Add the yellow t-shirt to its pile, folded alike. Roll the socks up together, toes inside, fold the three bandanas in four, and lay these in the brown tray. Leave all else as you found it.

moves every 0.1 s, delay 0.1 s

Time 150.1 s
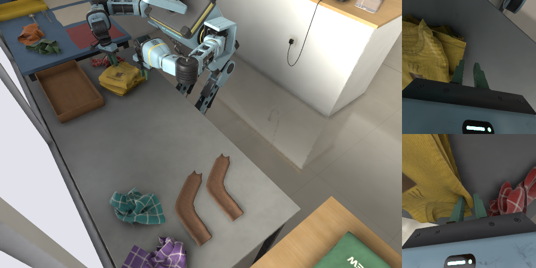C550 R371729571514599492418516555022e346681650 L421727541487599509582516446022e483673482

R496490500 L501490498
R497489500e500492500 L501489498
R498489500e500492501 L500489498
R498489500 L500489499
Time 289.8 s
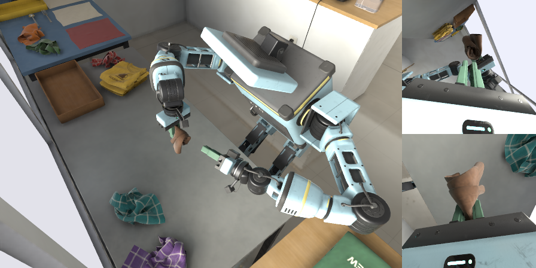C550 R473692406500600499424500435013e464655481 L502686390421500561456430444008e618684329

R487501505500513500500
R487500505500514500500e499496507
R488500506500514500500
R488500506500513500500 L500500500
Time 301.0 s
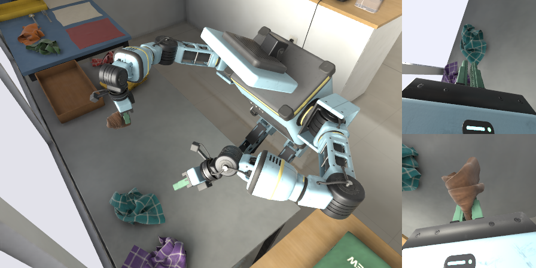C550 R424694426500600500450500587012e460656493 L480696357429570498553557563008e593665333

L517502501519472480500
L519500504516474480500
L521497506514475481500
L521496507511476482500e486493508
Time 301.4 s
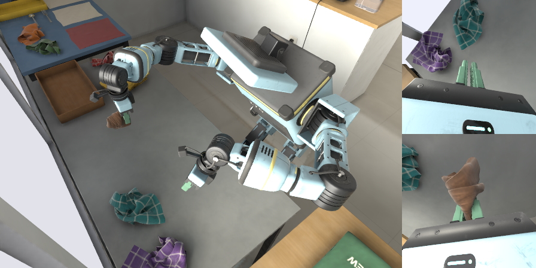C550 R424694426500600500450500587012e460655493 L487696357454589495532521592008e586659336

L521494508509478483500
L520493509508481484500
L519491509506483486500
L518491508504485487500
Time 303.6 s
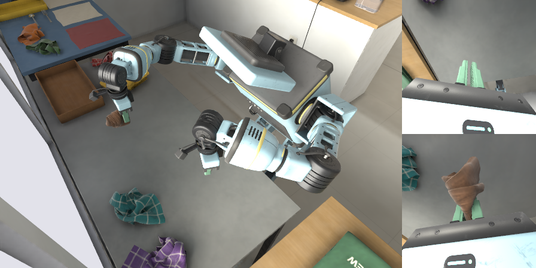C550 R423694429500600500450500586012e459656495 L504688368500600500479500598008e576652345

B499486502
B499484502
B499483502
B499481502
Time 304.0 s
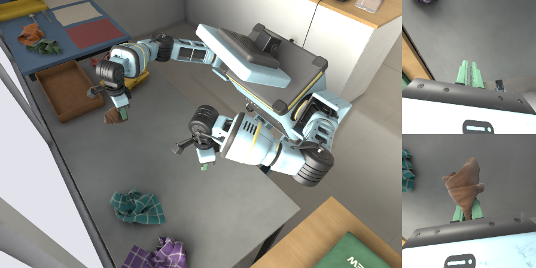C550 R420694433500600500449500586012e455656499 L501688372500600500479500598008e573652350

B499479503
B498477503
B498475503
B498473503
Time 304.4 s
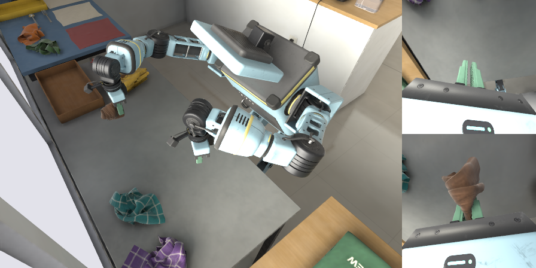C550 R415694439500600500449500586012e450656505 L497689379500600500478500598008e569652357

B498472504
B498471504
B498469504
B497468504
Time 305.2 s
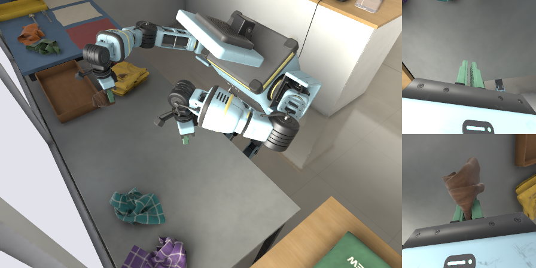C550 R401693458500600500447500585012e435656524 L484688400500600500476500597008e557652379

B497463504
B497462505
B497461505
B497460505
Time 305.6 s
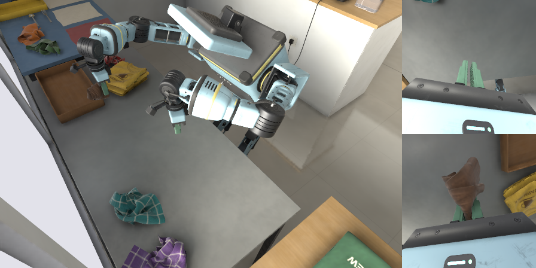C550 R392694469500600500445500584012e425656536 L476688412500600500474500597008e550652392

B497460505
B497460505
B497460505
B497459505
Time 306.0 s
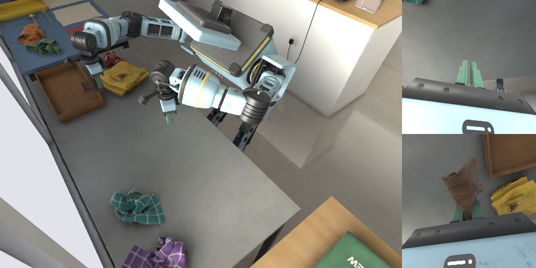C550 R382694481500600500444500583012e415656548 L467688425500600500473500596008e541652406

B497459505
B497459505
B497460505
B498460505
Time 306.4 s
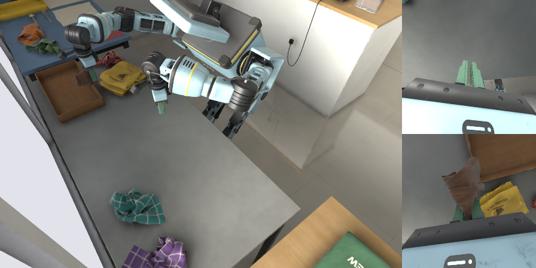C550 R372694493500600500443500582012e404656560 L458688438500600500471500596008e533652420

B498460505
B497461504
B497462504
B497462505
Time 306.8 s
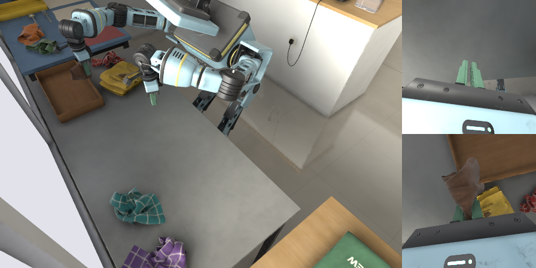C550 R362694504500600500442500581012e393656572 L449689451500600500470500595008e524652434

B497463505
B497464504
B498465504
B498466504
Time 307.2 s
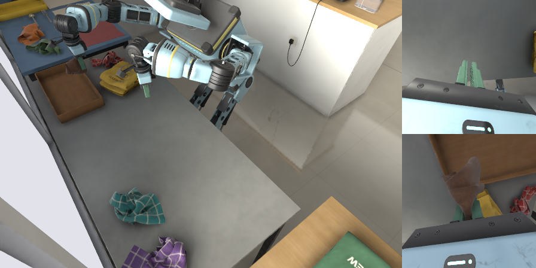C550 R353694514500600500441500581012e383656583 L440688462500600500469500595008e515652447

B497467504
B497468504
B498469504
B498471504
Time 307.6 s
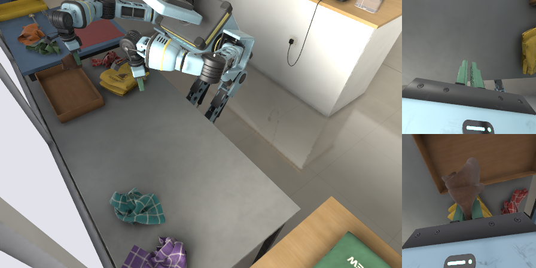C550 R345694523500600500440500580012e373656592 L433688472500600500467500595008e508652458

B498473503
B498475503
B498476503
B498477503
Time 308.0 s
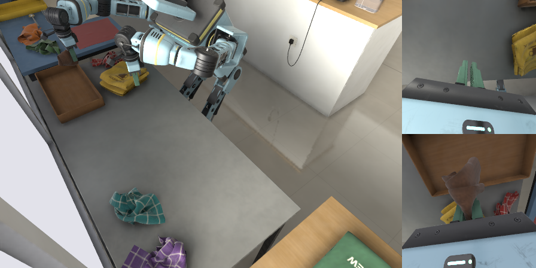C550 R338694531500600500439500579012e365656600 L426688481500600500467500594008e501652467

B499479502
B499481502
B499483502
B499485502
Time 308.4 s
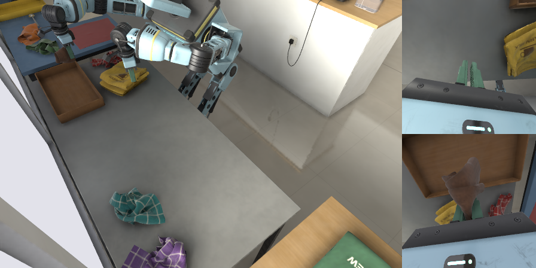C550 R333694536500600500438500579012e359656606 L421689487500600500466500594008e496652474

B499487502
B499489501
B499492501
B499494501
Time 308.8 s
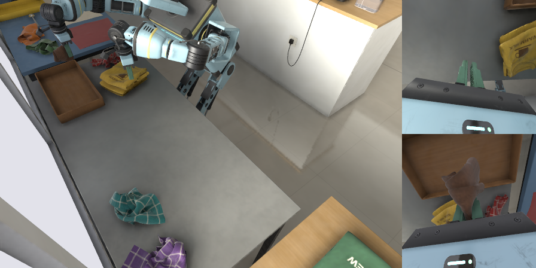C550 R329694540500600500438500579012e355656610 L418688491500600500465500594008e493652479

B500495501
hold
hold
hold
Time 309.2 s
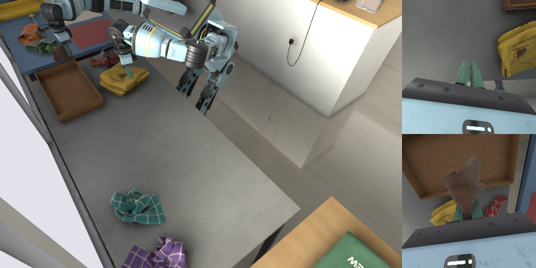C550 R328694540500600500438500578012e354656611 L417688492500600500465500594008e492652480

hold
hold
hold
hold
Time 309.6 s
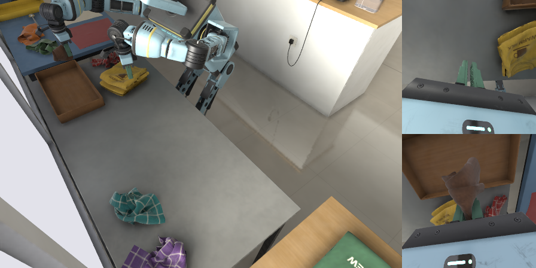C550 R329694540500600500438500578012e354656611 L418688492500600500465500594008e492652480

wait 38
R499501500500501500500
R499502500500503500500
R498503501500505500500
R496504502500507500500
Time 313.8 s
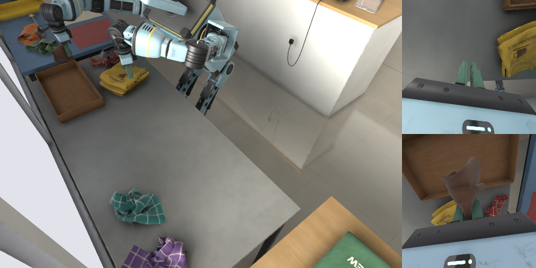C550 R328694540500600500440500580012e354656611 L418688491500600500465500594008e492652480

R494506502500510500500
R493507502500512500500
R493508502500513500500
R493508503500514500500
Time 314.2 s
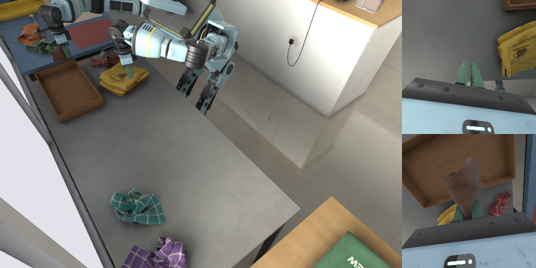C550 R326697541500600500453500588012e354657611 L418688491500600500465500594008e492652480

R493508503500514500500
R493507502499514500500
R493508502499513500500
R493508502500513500500
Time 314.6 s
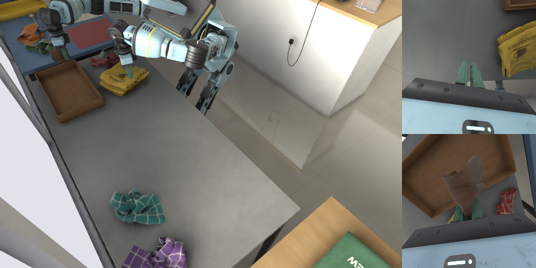C550 R323700542500600499473501596012e353659612 L418688491500600500465500594008e492652480

R493508502500514500500
R493507502500514501500e500499501
R493507503500514501500
R494507502500513500500
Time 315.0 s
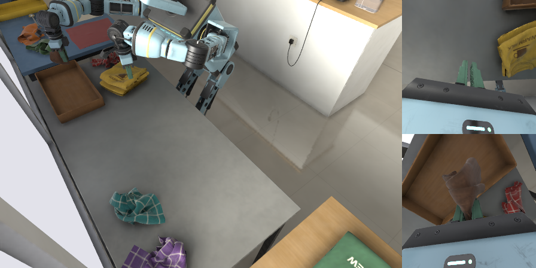C550 R320704543499600500493500600011e352660612 L418689491500600500465500594008e492652480

R493509502500513500500
R493508502500513500500
R493507503500514500500
R493508502499514500500
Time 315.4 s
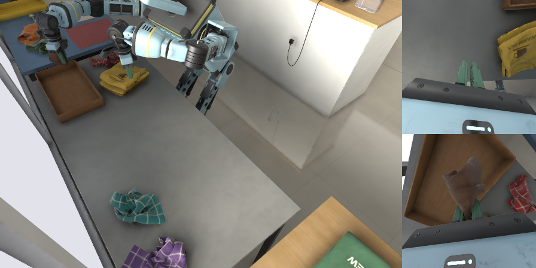C550 R317707544500600500513500599011e352662612 L418689491500600500465500594008e492652480

R493508502499513500500
R493508502500513500500
R493507502500514500500
R493508502500514500500
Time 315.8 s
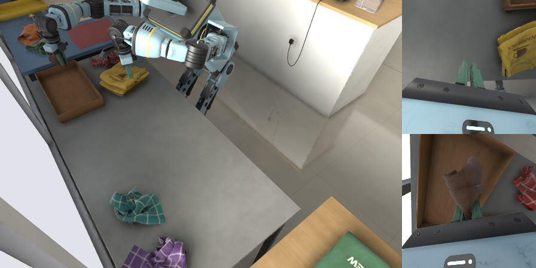C550 R314711545500600500533500594011e351664612 L418688491500600500465500594008e492652480

R493508503500513500500
R493508503500513500500
R493507502500514501500
R493507502500514501497
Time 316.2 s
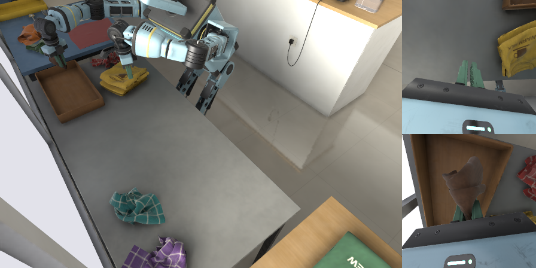C550 R310714546500600500552500585011e351666611 L418688491500600500465500594008e492652480

R493508502500513500500
R493508502500513500500e501502497
R494508502500513500500e501500498
R494507502500513500500
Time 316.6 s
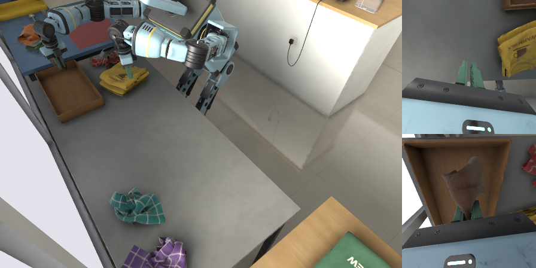C550 R307718547500600500568500573010e351667610 L418688491500600500465500594008e492652480

R494506502500511500500
R495505502500509500500
R497503501500506500500
R499502500500504500500
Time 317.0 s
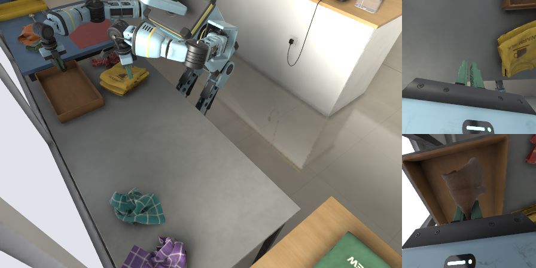C550 R305720548500600500579500562010e352668609 L418689491500600500465500594008e492652480

R500501500
hold
hold
hold
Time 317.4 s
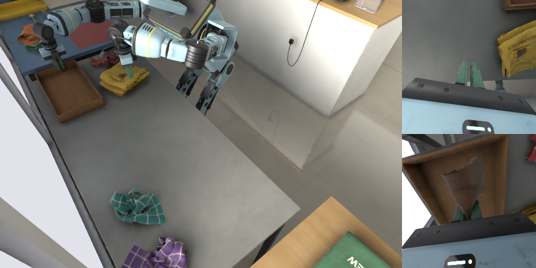C550 R305720548500600500580500560010e352669609 L418688491500600500465500594008e492652480

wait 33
R500502500
R500503500
R500505500
R500506500
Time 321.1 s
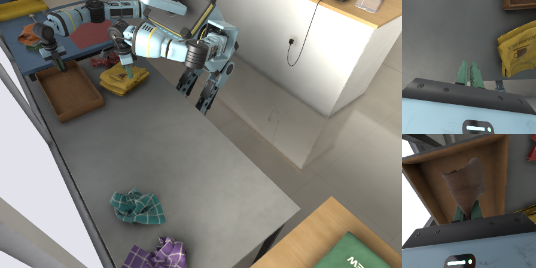C550 R305721548500600500580500560010e352669609 L418688491500600500465500594008e492652480

R500506500
R500505500
R500505501
R500506501499500500500
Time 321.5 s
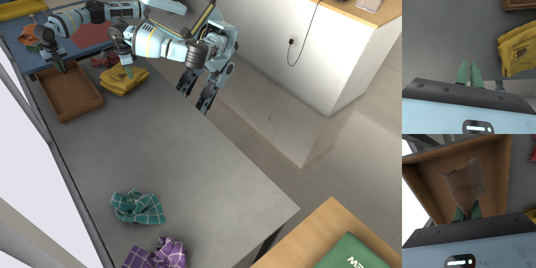C550 R305724548500600500580500560010e351670610 L418688491500600500465500594008e492652480

R500506500
R501506500
R501505500
R501505501
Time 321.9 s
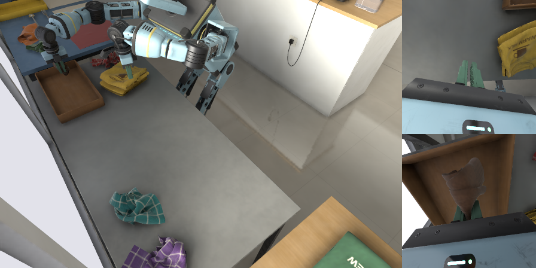C550 R305726548500600500580500560010e350671611 L418688492500600500465500594008e492652480

R501506501
R501506501
R501505501
R502505501
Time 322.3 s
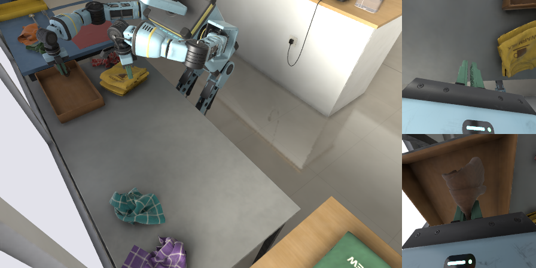C550 R306729549500600500580500560010e350673612 L418688491500600500465500594008e492652480

R503505502
R503504502
R503504502
R503504502
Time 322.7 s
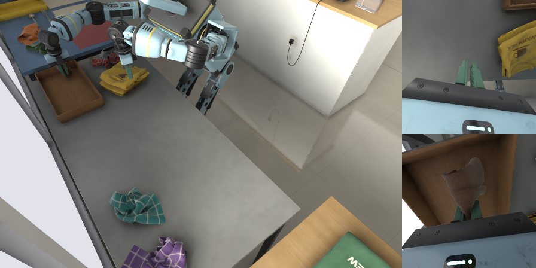C550 R307731549500600500580500560010e349673614 L418688491500600500465500594008e492652480

R503504503
R503504503
R504504503
R504504503
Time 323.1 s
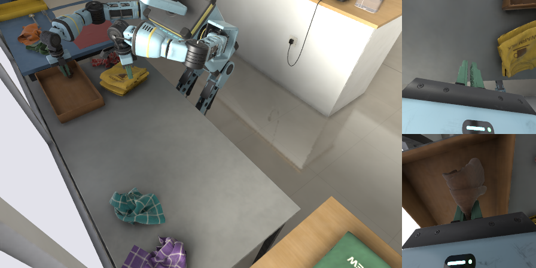C550 R308732551500600500580500560010e348674616 L418688491500600500465500594008e492652480

R504503503
R504503503
R504503502
R503503503
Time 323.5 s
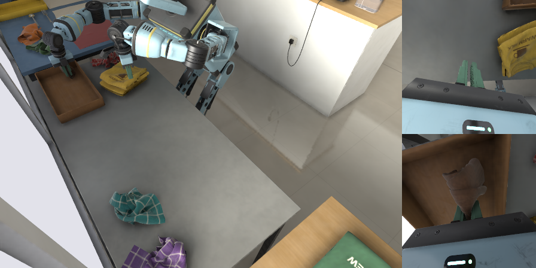C550 R310734552500600500580500560010e347674619 L418688491500600500465500594008e492652480

R504503503
R504503503
R504503503e499497505
R504503503
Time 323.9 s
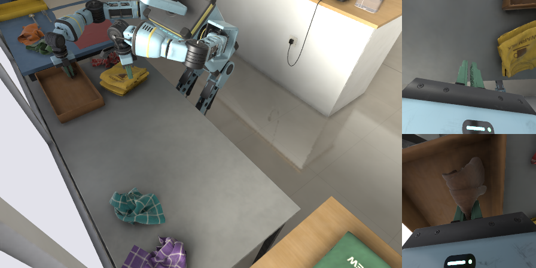C550 R312735553500600500580500560010e347675621 L418688492500600500465500594008e492652480

R504502503
R504501503
R504502503
R504502503
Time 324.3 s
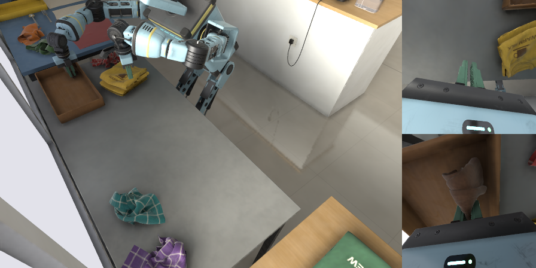C550 R313736554500600500580500560010e346674624 L418688491500600500465500594008e492652480

R505502504
R505502504
R504502503
R504502503
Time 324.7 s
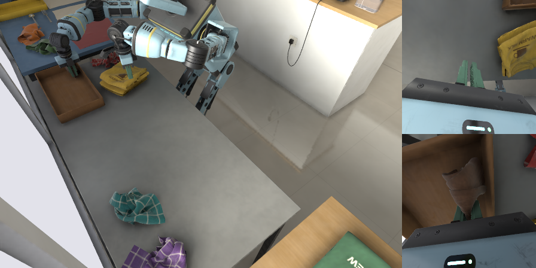C550 R315737556500600499580500560010e346674626 L418688491500600500465500594008e492652480

R504502503
R503501503
R503501502
hold
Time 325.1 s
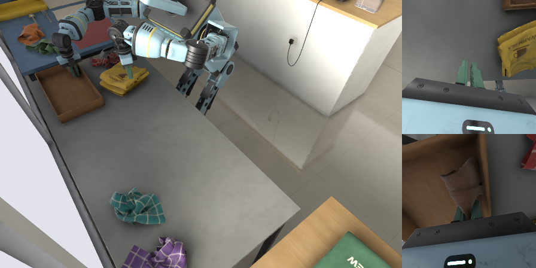C550 R317738557500600500580500560010e345674628 L418688491500600500465500594008e492652480

hold
R500500500
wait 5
R500500500500500501506
R500501500500500501518
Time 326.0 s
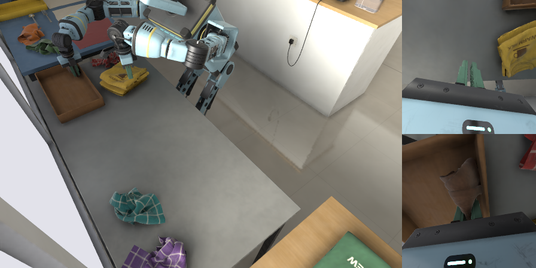C550 R317738557500600500580500560011e345674629 L418688491500600500465500594008e492652480

R500502500
R500502500501500500500
R500502500
hold
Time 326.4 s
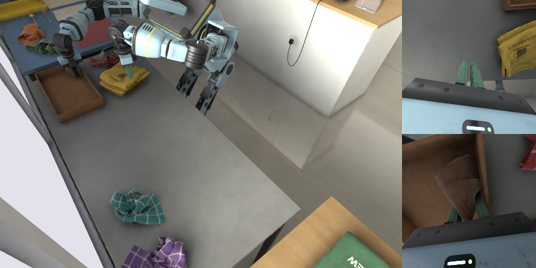C550 R317738557499600500580500560028e345674629 L418688491500600500465500594008e492652480

hold
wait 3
R501500498
R503500496
R506499492
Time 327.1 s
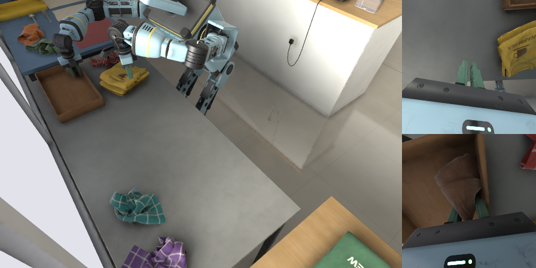C550 R318739557499600500580500560028e345675628 L418688492500600500465500594008e492652480

R508497490499500499517
R508495490
R507492491
R506486492
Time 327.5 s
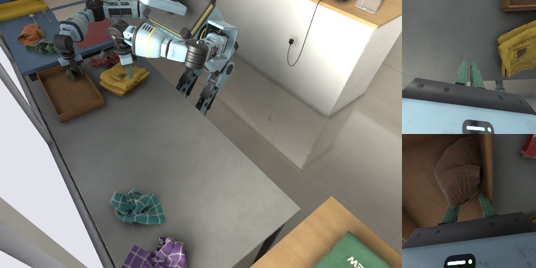C550 R321737553500600500580500560045e346674626 L417689491500600500465500594008e492652480

R505480494e502488496
R503477496
R502476498500499500535
R501478499500495500500
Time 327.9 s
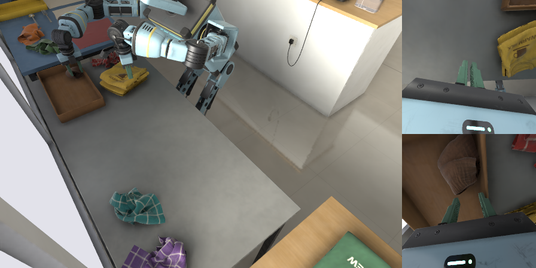C550 R323728550500600499580500560045e347670624 L418688492500600500465500594008e492652480

R499478500500490500500
R498479501500487500500
R498479503501486500500
R498479504501486500500
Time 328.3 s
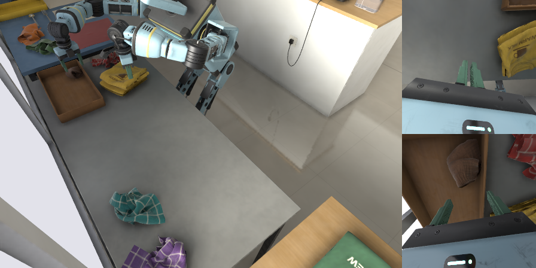C550 R322719551500600499570500572080e347667624 L418689491500600500465500594008e492652480

R497481505500486500500
R496484505500488500500
R496487505500491500500
R498491503500494500500e501493501
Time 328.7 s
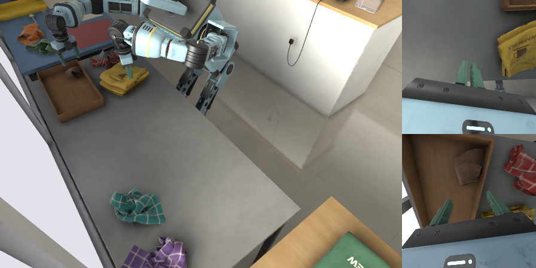C550 R321711553500600500555500584080e348664624 L418688492500600500465500594008e492652480

R498495502500497500500
R499497501500498500500
hold
R500500500
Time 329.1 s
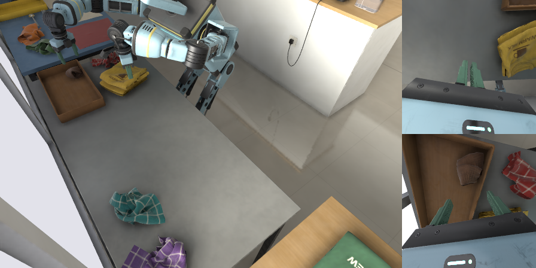C550 R320709553500600500550500586080e348662625 L418688491500600500465500594008e492652480

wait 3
R502500502500499500500
R505499505500497500500
R510497510500495500500
R514496515500492500500
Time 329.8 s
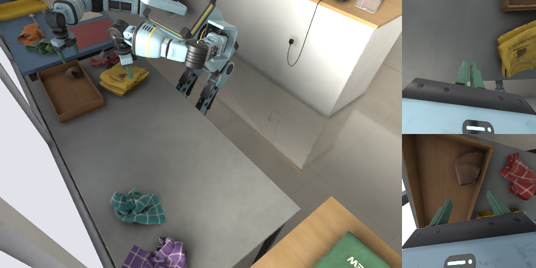C550 R322709555500600500548500588080e348662626 L418689491500600500465500594008e492652480

R519495519500489500500
R523495522501486500500
R524496523501485500500
R524497523501485499500e501497527
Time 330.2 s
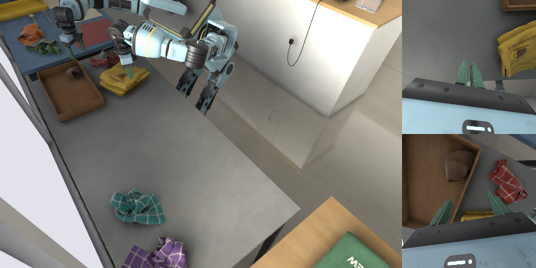C550 R330707563500600500531500595080e346662637 L418688492500600500465500594008e492652480

R524498523500485499500
R523498523500485500500
R523499522501485500500
R523501521501485499500
